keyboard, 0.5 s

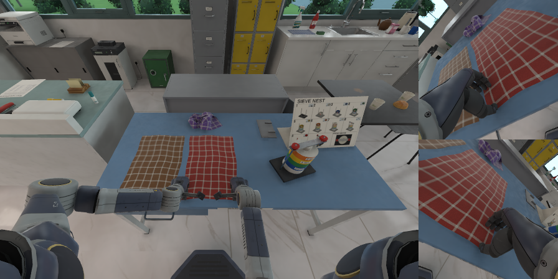R 119 725 305, 0 100 0, 1 0 100, 43, tips 15 18 124, 21 76 125, 4 76 125, -12 77 122, -27 79 109. L -114 725 308, 0 100 0, -1 0 -100, 44, tips 15 -17 124, 21 -76 125, 4 -76 125, -13 -77 122, -28 -79 110. Base. Head 0 48. Camera 1540, 0 74 67, 100 0 0

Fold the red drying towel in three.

R> x29 thumb 1 22 -4 index 0 -11 -2 middle 0 -7 -2 ring 0 -7 0 little 0 -6 0 L> x30 thumb 2 -24 -5 index -1 12 -2 middle 0 7 -1 ring 0 7 0 little 0 8 0
